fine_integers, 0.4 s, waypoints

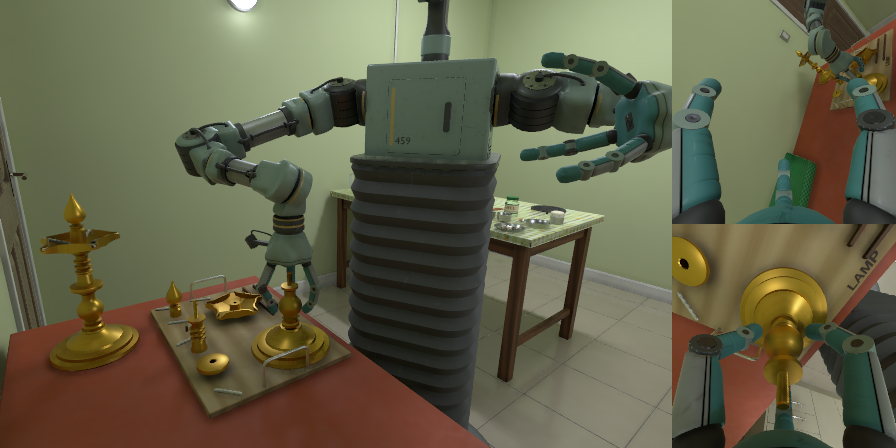R 369 -186 111, 0 0 -100, -86 51 0, 56, tips 0 -36 147, 31 18 147, -31 18 147. L 411 225 453, 25 -96 -10, -88 -18 -43, 142, tips 0 82 147, 71 -41 147, -71 -41 147. Base. Camera 974 185 459, -88 -40 -25, -41 91 1
36856,-18642,11112,15455,-27315,58,5606,0,-3615,14675,3094,1822,14680,-3124,1798,14681,41086,22480,45280,12622,-15392,16276,14210,0,8201,14657,7108,-4104,14653,-7109,-4104,14653,0,0,0

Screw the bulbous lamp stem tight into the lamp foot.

36920,-18667,11095,26198,-17341,60,5642,0,-3570,14664,3088,1820,14666,-3109,1754,14669,41073,22494,45237,12625,-15411,16276,14210,0,8202,14656,7110,-4105,14652,-7110,-4105,14652,10,7,2
